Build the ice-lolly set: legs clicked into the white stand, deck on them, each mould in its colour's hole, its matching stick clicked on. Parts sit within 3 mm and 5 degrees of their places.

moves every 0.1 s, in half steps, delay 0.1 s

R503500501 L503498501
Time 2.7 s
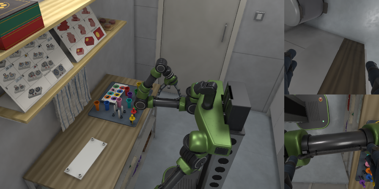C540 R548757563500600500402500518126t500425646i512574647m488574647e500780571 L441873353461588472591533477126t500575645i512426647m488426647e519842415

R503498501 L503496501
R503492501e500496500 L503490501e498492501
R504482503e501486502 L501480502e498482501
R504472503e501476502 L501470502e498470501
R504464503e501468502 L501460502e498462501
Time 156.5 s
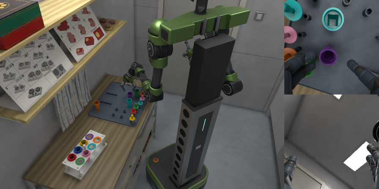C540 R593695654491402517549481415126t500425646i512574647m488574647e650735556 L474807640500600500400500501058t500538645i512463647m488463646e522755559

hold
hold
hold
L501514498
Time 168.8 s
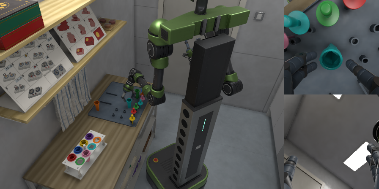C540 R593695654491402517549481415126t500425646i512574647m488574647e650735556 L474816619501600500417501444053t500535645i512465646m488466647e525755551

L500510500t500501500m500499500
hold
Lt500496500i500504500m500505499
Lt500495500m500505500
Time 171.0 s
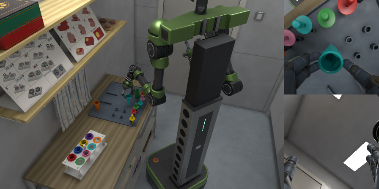C540 R593695654491402517549481415126t500425646i512574647m488574647e650735556 L472803616501600501418501443040t500528646i512471646m488472646e525755550

L453438394500474500500
L447462381500470500500
L444480376498468500500
L443488372498468500500
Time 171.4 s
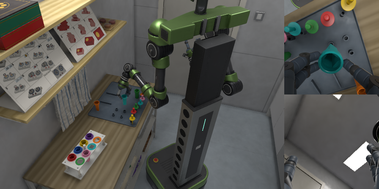C540 R593695654491402517549481415126t500425646i512574647m488574647e650735556 L464793599501600501428502431040t500528646i512471646m488472646e529755545

L443490372498468500500
L443492374498468500500
L442492374498468500500
L442492374498468500500
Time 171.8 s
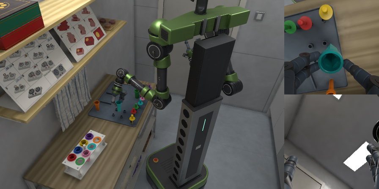C540 R593695654491402517549481415126t500425646i512574647m488574647e650735556 L455791577501600501442502418040t500528646i512471646m488472646e534754544

L441492373498468500500
L441492373498468500500
L441492373499468502500
L441492373498468500500
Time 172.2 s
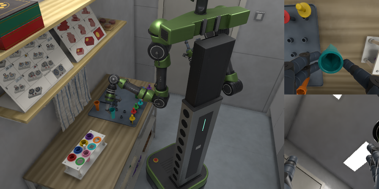C540 R593695654491402517549481415126t500425646i512574647m488574647e650735556 L445790555501600502459502409040t500528646i512471646m488472646e532755547

L441492373498468500500
L441492373498468500500
L441492373498468500500
L441492373498466500500
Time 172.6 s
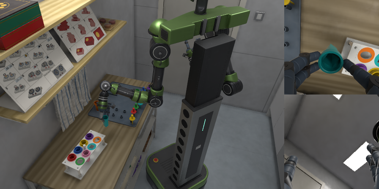C540 R592695654491402517549481415126t500425646i512574647m488574647e650735556 L435788534501600502476502403040t500528646i512471646m488472646e523755550

L441492373498468500500
L441492373498468500500
L442494374498468500500
L444500378498468500500
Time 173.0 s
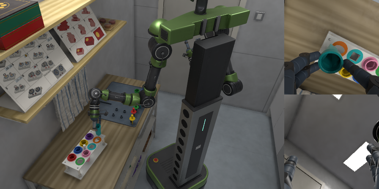C540 R592695654491402517549481415126t500425646i512574647m488574647e650735556 L425787512501600502495502400040t500528646i512471646m488472646e509754547

L454510398498474500500
L466516424498480500500
L483514457
hold
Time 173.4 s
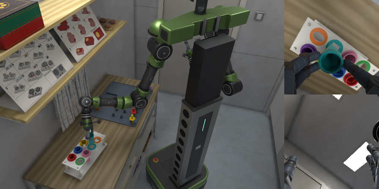C540 R592695653491402517549481415126t500425646i512574647m488574647e650735556 L417789495501600502510502401040t500528646i512471646m488472646e495750540

hold
hold
hold
L500500500
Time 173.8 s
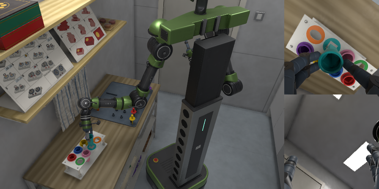C540 R592695654491402517549481415126t500425646i512574647m488574647e650735556 L417790494501600501511501401040t500528646i512471646m488472646e494749539

hold
L502508501
L504522501498498500500
L507540502
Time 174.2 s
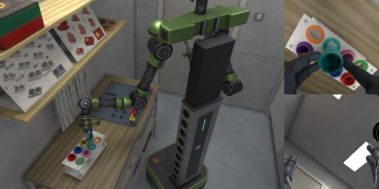C540 R592695653491402517549481415126t500425646i512574647m488574647e650735556 L416791494501600501511501401040t500528646i512471646m488472646e494749539

L504556501
L504564501
L502568501
L502564501
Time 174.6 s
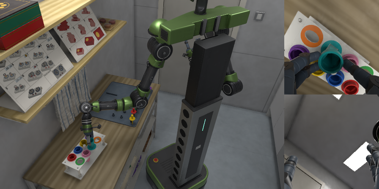C540 R592695653491402517549481415126t500425646i512574647m488574647e650735556 L417800494501600501512501401040t500528646i512471646m488472646e495750539

L502554500
L502540500
L502530500
L502520501
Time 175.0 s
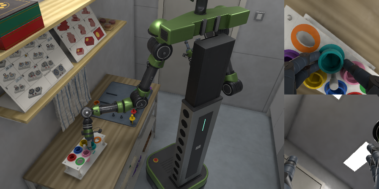C540 R592695653491402517549481415126t500425646i512574647m488574647e650735556 L417810494501600501512501401040t500528646i512471646m488472646e496750539

hold
hold
hold
hold
Lt500498500i500502500m500502500
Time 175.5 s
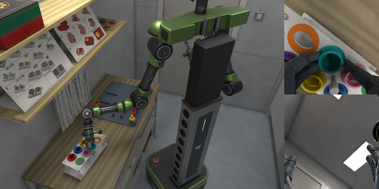C540 R592695653491402517549481415126t500425646i512574647m488574647e650735556 L417811494501600500512500401040t500528646i512471646m488471647e496750540

Lt500501500i500501500m500501500
Lt500502500i500498500m500498500
Lt500503500i500497500m500497500
Lt500504500i500496500m500495500
hold
Lt500504500i500499500
Lm500497500
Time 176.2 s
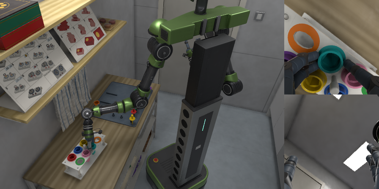C540 R592695654491402517549481415126t500425646i512574647m488574647e650735556 L417811494501600500512500401047t500532645i512467647m488468646e496750540

Lt500503500
hold
L500488502
L501466504500502500500
L499444513500506500500t500505500i500496500m500496500
L500434531500514500500t500504500m500497500
